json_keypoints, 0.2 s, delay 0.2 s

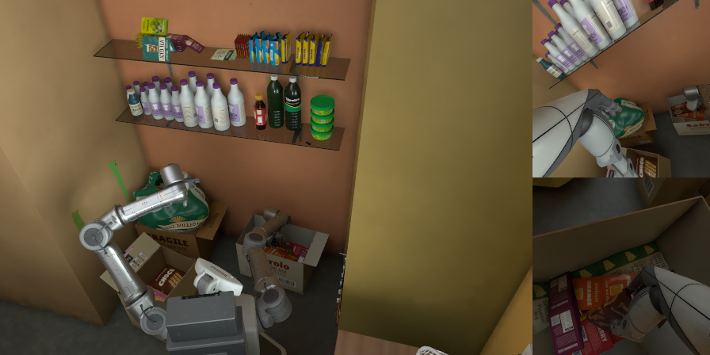R 737 -322 207, -1 -63 -78, -9 77 -63, 20, tips 15 26 134, 16 76 135, 7 48 78, -11 44 71. L 518 86 879, 0 0 -100, -100 0 0, 104, tips 9 10 133, 25 -112 135, 6 -113 135, -11 -113 131. Camera -836 -187 2164, 74 -3 -67, -9 -99 -5
{"right": {"points": [738.1, -246.5, 300.5, 738.8, -337.5, 219.8, 735.2, -306.6, 194.8], "thumb": [14.6, 26.1, 134.0], "index": [16.4, 76.4, 135.3], "middle": [7.1, 48.0, 77.9], "ring": [-10.7, 43.6, 70.6]}, "left": {"points": [518.6, 85.7, 998.8, 456.5, 85.7, 879.0, 580.2, 85.7, 878.7], "thumb": [8.8, 9.9, 133.1], "index": [24.9, -112.5, 134.8], "middle": [6.5, -112.5, 135.3], "ring": [-11.4, -113.2, 131.3]}}

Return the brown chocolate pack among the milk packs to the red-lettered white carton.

{"right": {"points": [739.2, -234.8, 303.5, 739.8, -325.2, 222.2, 736.4, -295.7, 198.3], "thumb": [14.5, 26.8, 134.0], "index": [16.3, 75.4, 135.0], "middle": [7.1, 47.3, 79.7], "ring": [-10.7, 43.6, 70.7]}, "left": {"points": [518.6, 85.6, 998.8, 456.6, 85.6, 878.8, 580.3, 85.6, 878.7]}}
